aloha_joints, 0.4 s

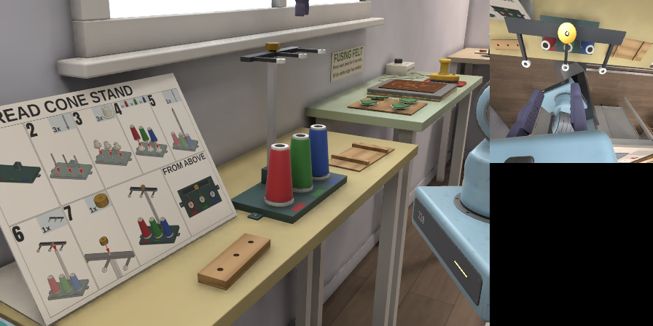R joints 52 5 20 102 -27 85 139, 390 -220 382, 1 0 -100, -26 -97 0, 44. Torso joints 503. Camera 504 806 420, 0 -95 -32, -100 0 -1
[0.904, 0.096, 0.345, 1.787, -0.465, 1.490, 2.423, 0.62, 0.503]

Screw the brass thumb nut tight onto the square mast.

[0.910, 0.026, 0.336, 1.824, -0.456, 1.533, 2.385, 0.62, 0.503]
